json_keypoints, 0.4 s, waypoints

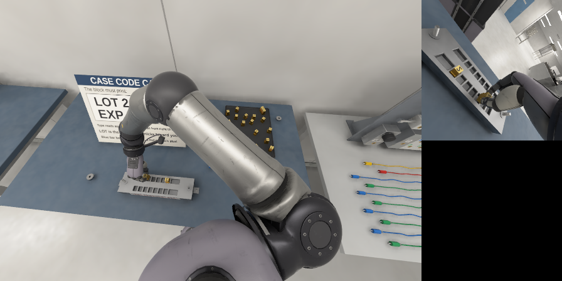R 384 123 67, 3 1 -100, -87 49 -2, 2, tips 13 30 105, 13 51 105, 6 37 55, -8 35 49. Base. Head -25 59. Camera 113 -28 644, 46 -21 -86, -42 -91 0
{"arm": {"points": [380.4, 121.3, 187.4, 393.4, 117.7, 67.7, 374.5, 128.3, 67.3], "thumb": [13.4, 29.7, 105.0], "index": [13.0, 50.9, 105.3], "middle": [5.6, 37.0, 54.7], "ring": [-8.4, 34.9, 49.3]}, "base": [0.0, 0.0, 0.000], "head": [-0.429, 1.037]}

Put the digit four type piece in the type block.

{"arm": {"points": [380.6, 121.4, 173.5, 393.0, 118.2, 53.8, 375.5, 128.0, 53.4], "thumb": [13.9, 37.6, 102.7], "index": [13.9, 42.9, 102.8], "middle": [5.6, 36.9, 55.0], "ring": [-8.4, 34.9, 49.2]}, "base": [0.1, 0.0, 0.000]}
